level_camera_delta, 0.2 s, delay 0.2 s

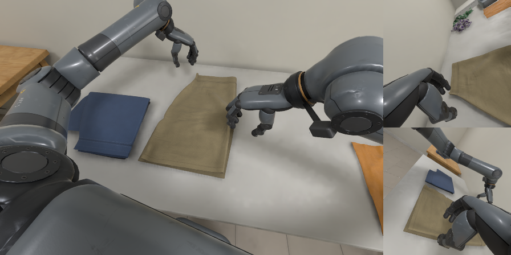R 133 337 244, 0 100 1, -84 0 54, 39, tips 16 19 124, 26 74 125, 6 75 125, -15 75 121. L -28 390 602, -2 100 0, -92 -2 -39, 42, tips 17 -18 124, 26 -76 125, 6 -76 125, -15 -77 121. Base. Head 22 54. Camera 1311, 0 81 58, 100 0 0

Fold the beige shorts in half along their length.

R500499499500500500501t500500500i500500500m500500500r500500500 L554500496501508499499t500500500i500500500m500500500r500500500 B502500540 E500500
